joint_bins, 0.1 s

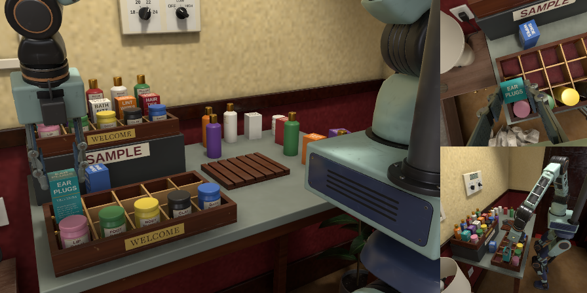R joints -66 40 -1 89 -21 45 80, 345 498 940, 30 0 -96, -2 -100 0, 45. Torso joints 377. Base. Camera -311 536 1192, 83 -45 -33, -48 -88 -2

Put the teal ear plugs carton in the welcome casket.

127 130 127 129 127 125 129 79 128 128 128 128
